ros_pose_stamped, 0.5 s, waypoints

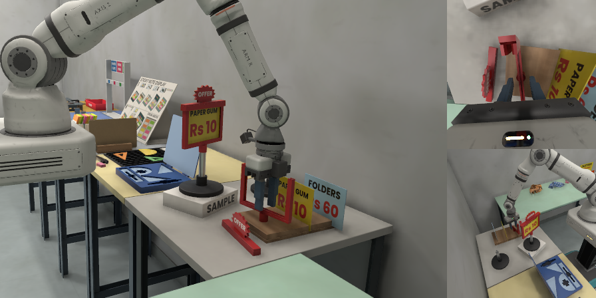R 507 -314 67, 0 1 -100, 99 16 0, 34. Base. Camera -110 -1063 423, 53 82 -23, 84 -54 4
pose: {position: {x: 0.5069, y: -0.3144, z: 0.0671}, orientation: {x: -0.649, y: -0.761, z: -0.002, w: 0.005}}
gripper: {position: 0.0339}
base: {forward: 0.0000, left: 0.0000, turn_left: 0.000}

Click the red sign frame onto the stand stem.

pose: {position: {x: 0.5066, y: -0.3144, z: 0.0592}, orientation: {x: -0.649, y: -0.761, z: -0.002, w: 0.003}}
base: {forward: -0.0002, left: 0.0000, turn_left: 0.000}
